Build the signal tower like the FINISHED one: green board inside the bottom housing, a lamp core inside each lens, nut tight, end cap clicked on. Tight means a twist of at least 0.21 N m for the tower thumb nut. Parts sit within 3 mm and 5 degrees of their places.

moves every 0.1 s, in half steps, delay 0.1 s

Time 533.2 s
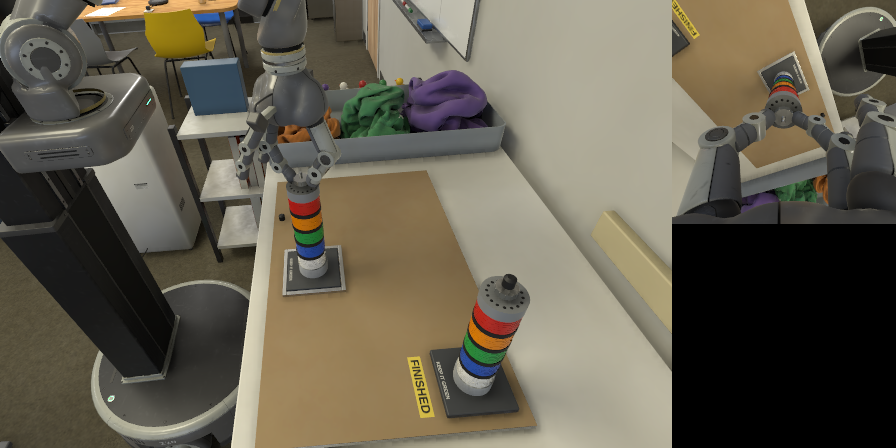C541 R476589386500600500421500561022t500476675i530599675m500520678r470595676e427481463

R501500502500560500500t500501500m500499500
R500500500500512500500t500499500m500502500
R500500500500452500500t500498500m500503500
R500500500500408500500t500496500m500504500
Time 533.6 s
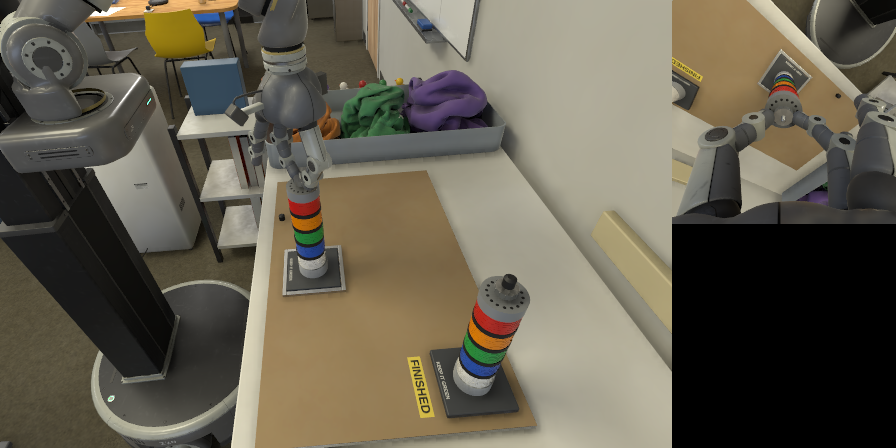C541 R477589386500600500428500569025t500474676i530599675m500522678r470595676e428483464

R497500499500392500500
R497500499500392500500
R500500500500394500500t500499500i500512493m500502500r500514493
R502500499500394500500i500518488r500517491
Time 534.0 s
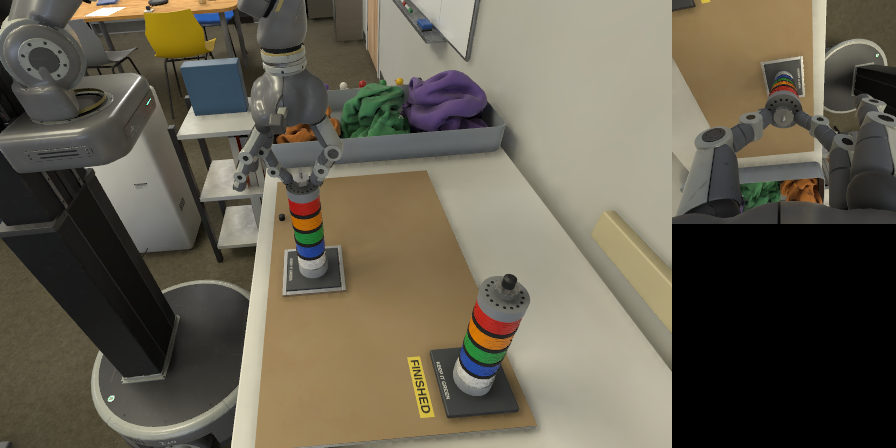C541 R476589386500600500400500504031t500471676i530599675m500525678r470595676e423474456

R499498498500394500500i500519487r500521488
R499498498500394500500m500501500r500517488
R500500500500394500500i500510492r500513490
R500500500500394500500
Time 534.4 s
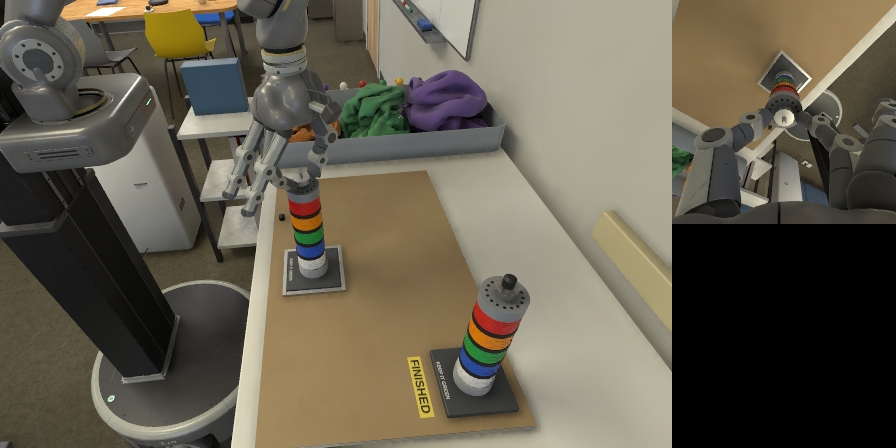C541 R477589386500600500438500422032t500471676i530620661m500527678r470619662e416466442

R498500501500394500500
R498500501500394500500i500502498r500505496
R500500500500394500500r500504496
R500498500500394500500r500503497
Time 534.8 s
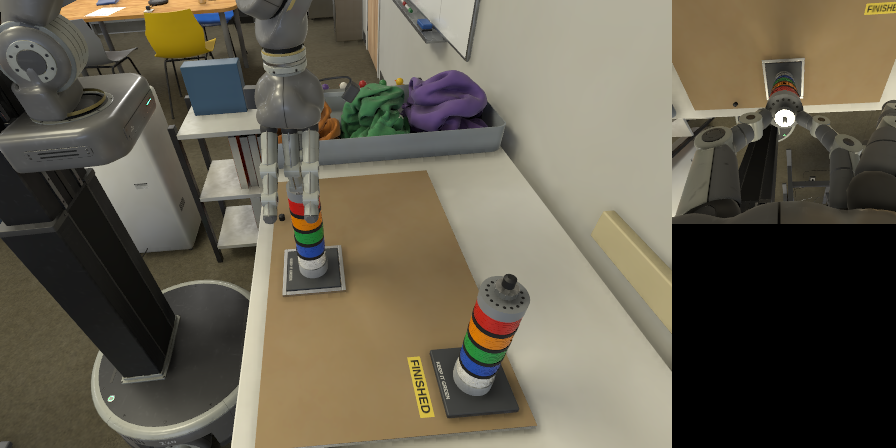C541 R476589386500600500516500401033t500471676i530624658m500527678r470623658e412463434

R500498500500394500500
R500500500500394500500
R500500500500394500500
R499500498500394500500
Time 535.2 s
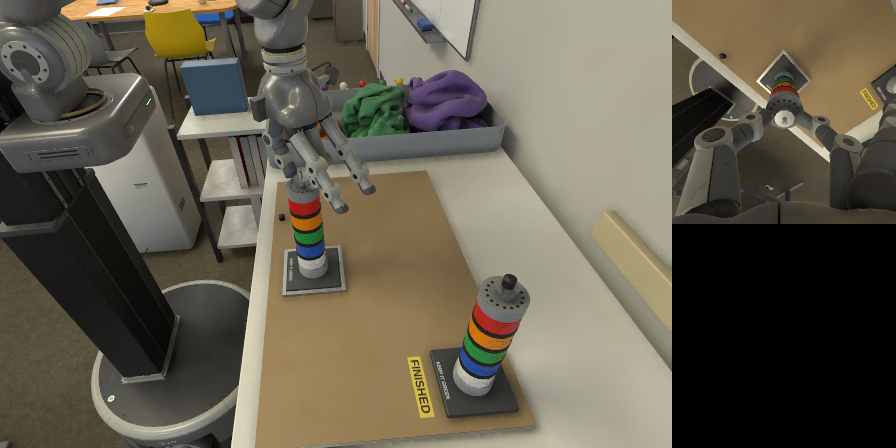C541 R477589386500600500583500445033t500471676i530624657m500527678r470625657e409461428

R497500499500394500500
R500500500500396500500
R500500500500398500500
R500500500500398500500
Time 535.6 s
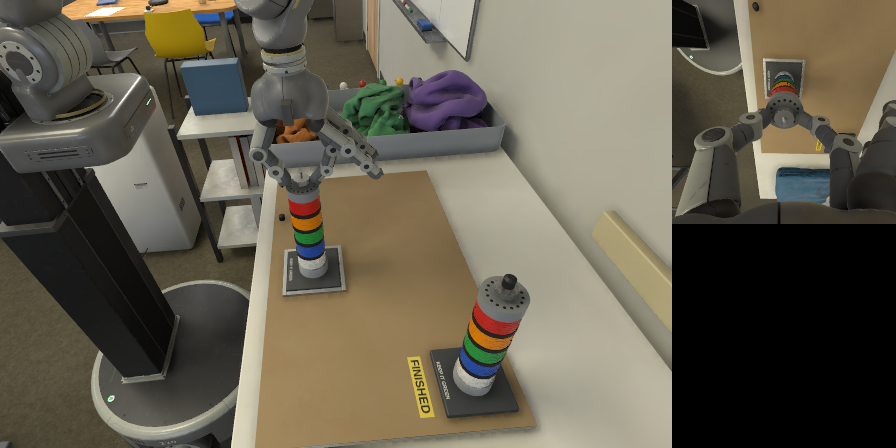C541 R476589386500600500597500523033t500471676i530624657m500527678r470625657e406460422

R500500500500400500500
R500500500500400500500
R500500500500398500500
R500500500500398500500
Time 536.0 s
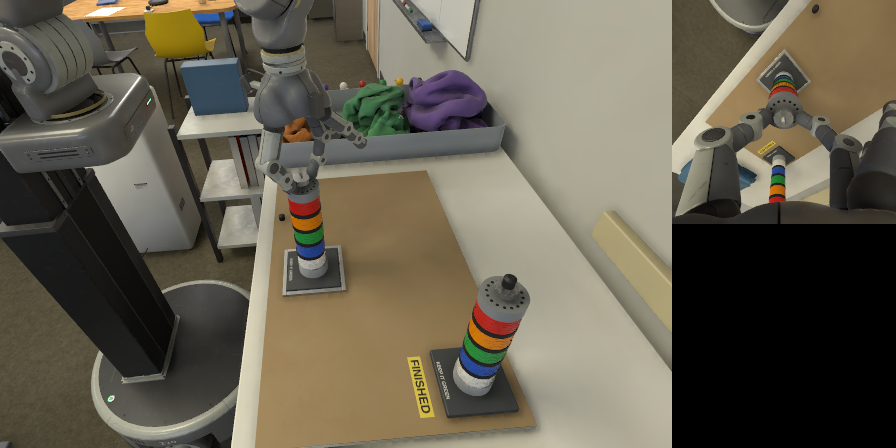C541 R476589386500600500552500585033t500471676i530624657m500527678r470625657e404460418

R499500498498400501500
R500500500498400501500t500504500m500496500
R500500500500400500500t500505500m500494500
R500500500500402500500t500505500
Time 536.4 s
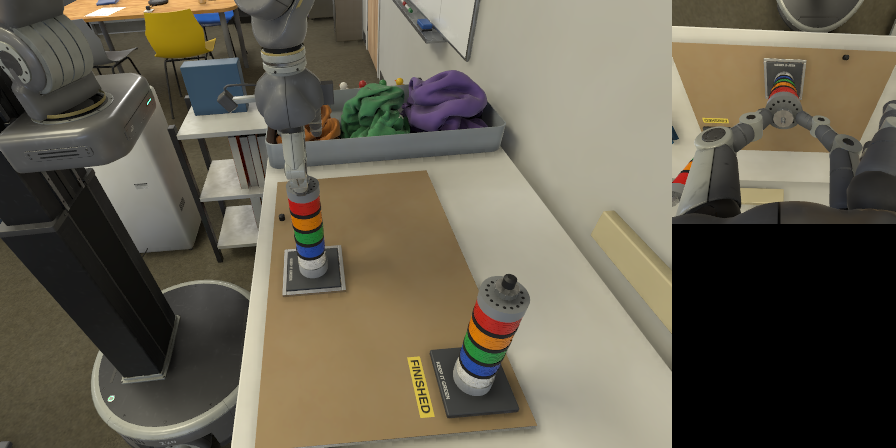C541 R476589386500600500477500597028t500473676i530624657m500524678r470625657e403460414

R500500500500434500500t500505500m500494500
R500500500501476502500t500502499m500497498r500499501
Rt500505498i500496504m500492497r500496504
R501500502500500500500t500507497i500493506m500488495r500493506
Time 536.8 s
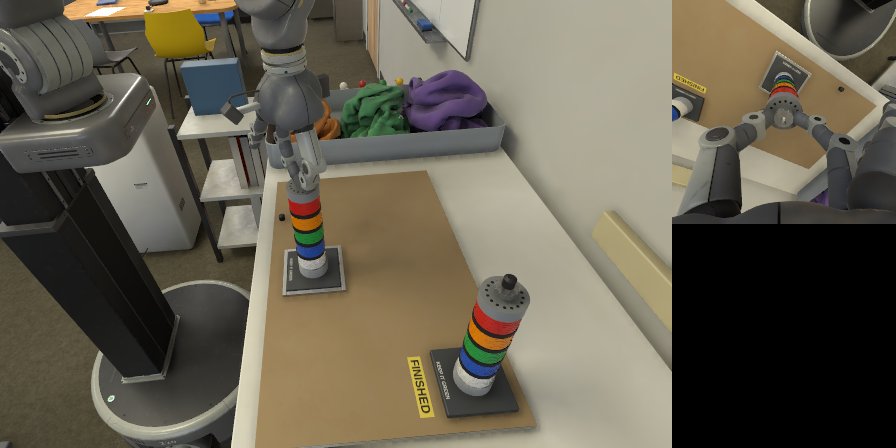C541 R476589386500600500449500586024t500475676i530624657m500522678r470624657e402460413

Ri500493506r500493506
R501498502500504500500t500508497i500492506m500488496r500492506
R500498500500538500500i500492506r500492506
R500498500500580500500i500492506r500492506e507498521
